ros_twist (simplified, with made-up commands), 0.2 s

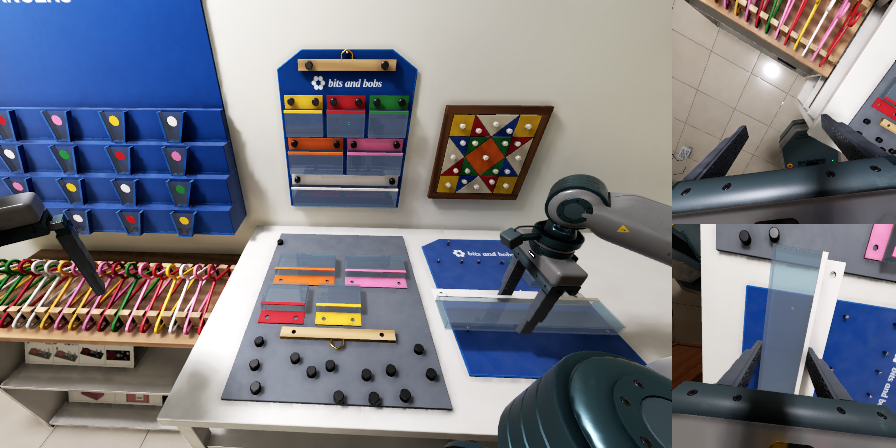R 218 -570 887, 1 0 -100, 80 -60 1, 73. L 608 156 1018, 0 0 -100, 0 -100 0, 128. Base. Head -35 33. Camera 126 -53 1344, 69 -48 -55, -57 -82 0

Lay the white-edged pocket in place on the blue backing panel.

right_twist: {linear: {x: -0.177, y: -0.045, z: -0.064}, angular: {x: 0.00, y: 0.00, z: 0.00}}
right_gripper: {position: 0.069}
left_twist: {linear: {x: 0.000, y: 0.000, z: 0.000}, angular: {x: 0.00, y: 0.00, z: 0.00}}
left_gripper: {position: 0.128}
cmd_vel: {linear: {x: 0.000, y: 0.000}, angular: {z: 0.00}}
head: {pan: 0.00, tilt: 0.00}
